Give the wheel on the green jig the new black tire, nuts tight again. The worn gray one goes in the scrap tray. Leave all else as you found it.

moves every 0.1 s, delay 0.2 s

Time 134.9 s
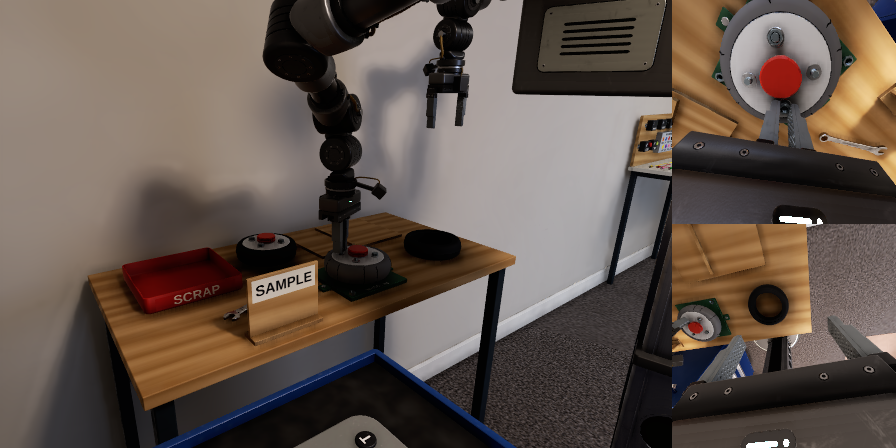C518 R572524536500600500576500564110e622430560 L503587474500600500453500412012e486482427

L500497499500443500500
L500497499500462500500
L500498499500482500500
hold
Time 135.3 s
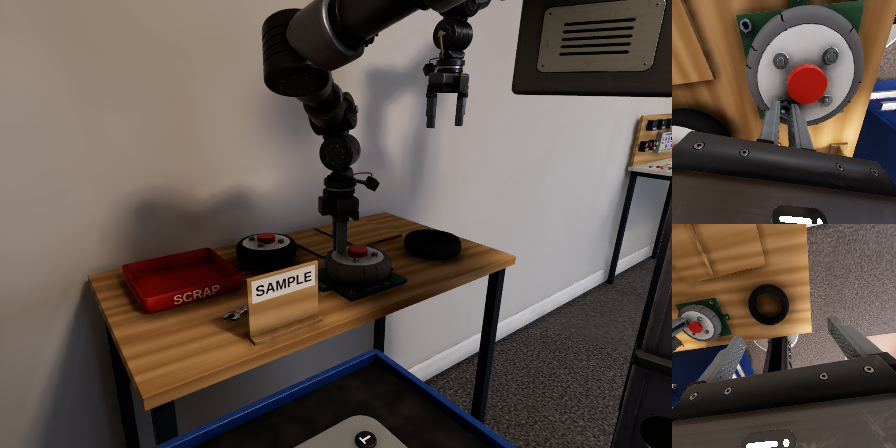C518 R572523536500600500576500564110e622430560 L503586474500600500539500408012e485488423

hold
hold
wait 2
L499494500500502500500
L497489500500505500500
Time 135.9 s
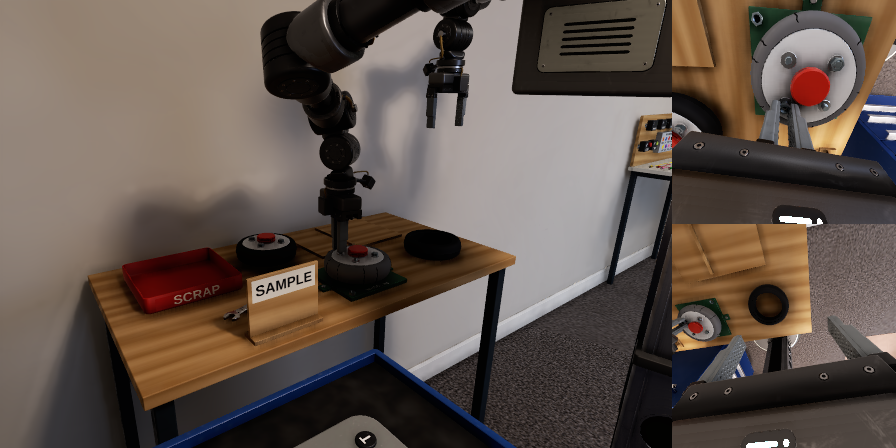C518 R572523536500600500576500564110e622430560 L503586474500600500546500411012e485489423

L492490501500510500500
L487496502500515500500
L484500503500519500500
L483501503500520500500
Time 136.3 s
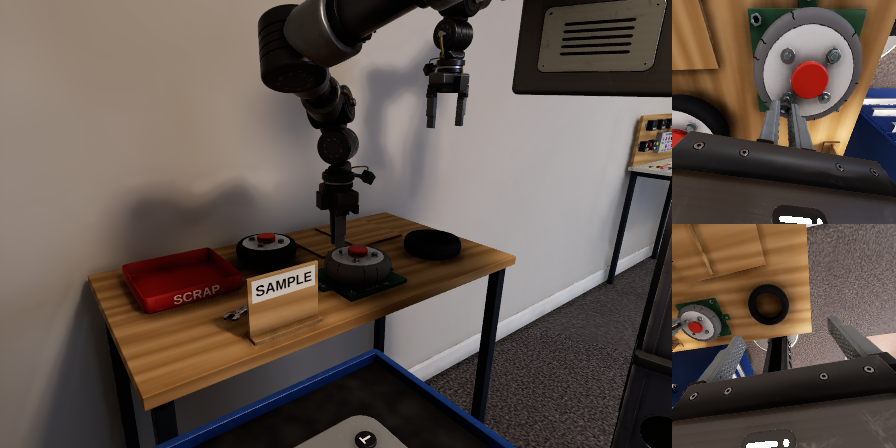C518 R572523536500600500576500564110e622430560 L501583474500600500538500407012e484487423

L484502502500520501500
L483502503500520501500
L484502503500521500500
L484504503500519500500
